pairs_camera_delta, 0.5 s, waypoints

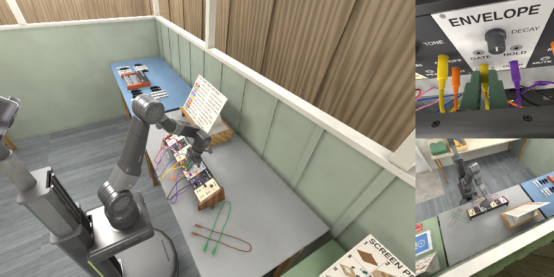R -117 174 1212, -41 77 49, 39 63 -67, 9. Base. Camera 1012, 2 -76 -65

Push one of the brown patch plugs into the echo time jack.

position x=+5 y=-10 z=-6 rotation rx=+0.0 ry=+0.0 rz=+0.1 grip=+15 | base forward=+0 left=+0 turn_left=+0.0
